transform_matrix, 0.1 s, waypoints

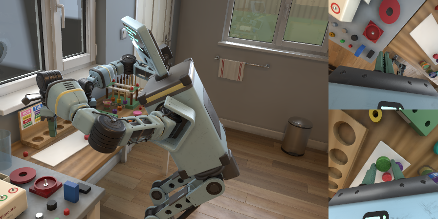R 564 -135 79, 1 0 -100, -86 -52 -1, 41. L 494 389 273, 0 1 -100, 17 -99 -1, 3. Base. Camera 0 1343 832, 8 -92 -39, -99 -12 9
right matrix: 0.516 -0.856 0.009 0.564 -0.856 -0.516 -0.003 -0.135 0.007 -0.006 -1.000 0.079; gripper: 0.041
left matrix: 0.986 0.166 0.001 0.494 0.166 -0.986 0.007 0.389 0.002 -0.007 -1.000 0.273; gripper: 0.003
base: 0.000 0.000 0.000

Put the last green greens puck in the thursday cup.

right matrix: 0.516 -0.856 0.006 0.564 -0.856 -0.516 -0.004 -0.135 0.007 -0.003 -1.000 0.091; gripper: 0.037
left gripper: 0.006
